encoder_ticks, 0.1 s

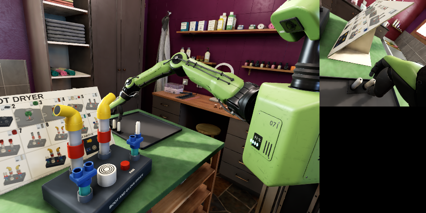R joints -50 121 63 34 113, 538 -557 59, 0 1 -100, 98 18 0, 29, tips 15 25 124, 24 69 125, 6 69 125, -10 40 66. Torso joints 592. Base. Camera 477 343 431, -19 -94 -30, -98 18 7
1484,3425,2769,2439,3333,29,15,25,124,24,69,125,6,69,125,-10,40,66,592,0,0,2048

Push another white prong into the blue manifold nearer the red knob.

1480,3425,2776,2423,3337,29,15,25,125,24,69,125,6,69,125,-10,40,66,592,0,0,2048
